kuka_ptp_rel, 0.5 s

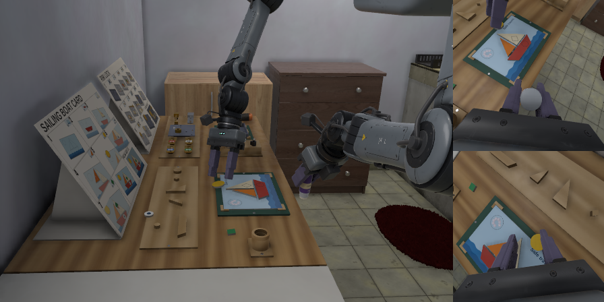R joints 59 55 -118 100 -15 -10 -111, 364 -221 50, 18 42 -89, 79 -60 -12, 45. L joints 17 30 -97 113 9 -46 -156, 170 -83 96, 24 -58 -78, -93 -37 0, 29. Torso joints 616. Base. Camera 423 813 508, -7 -93 -35, -100 6 2

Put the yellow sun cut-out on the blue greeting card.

R: PTP_REL {A1 -2.99, A2 0.30, A3 1.43, A4 -2.33, A5 3.62, A6 -0.72, A7 4.72}
L: PTP_REL {A1 -0.03, A2 -0.04, A3 -0.04, A4 -0.02, A5 0.07, A6 0.00, A7 -0.04}
L: GRIP(15.5)
